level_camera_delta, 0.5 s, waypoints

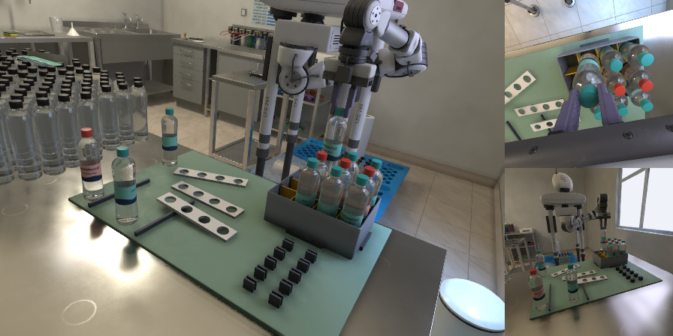R 244 208 813, 0 100 0, 83 0 -56, 25. Base. Camera 513, 5 43 90, 99 -11 0

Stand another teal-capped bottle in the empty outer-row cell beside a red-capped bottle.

R500544500500500500475 B500500500
